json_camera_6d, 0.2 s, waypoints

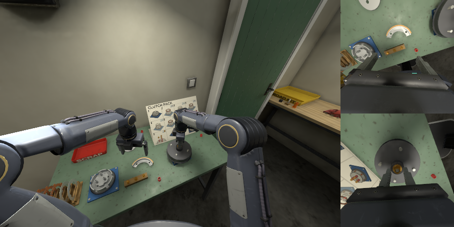R 62 189 719, 1 81 59, -13 59 -80, 34. L -180 196 575, 0 81 59, 100 4 -5, 110. Base. Camera 704, 0 -81 -59
{"right": {"position": [0.062, 0.189, 0.719], "rotation": [0.991, 0.073, -0.109, -0.131, 0.588, -0.798], "gripper": 0.034}, "left": {"position": [-0.180, 0.196, 0.575], "rotation": [0.065, -0.590, 0.804, 0.998, 0.039, -0.053], "gripper": 0.110}, "base": [0.000, 0.000, 0.000]}

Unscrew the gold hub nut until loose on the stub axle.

{"right": {"position": [0.062, 0.199, 0.726], "rotation": [0.991, 0.073, -0.108, -0.130, 0.590, -0.797], "gripper": 0.034}, "left": {"position": [-0.179, 0.196, 0.574], "rotation": [0.065, -0.591, 0.804, 0.998, 0.039, -0.052], "gripper": 0.110}, "base": [0.000, 0.000, 0.000]}
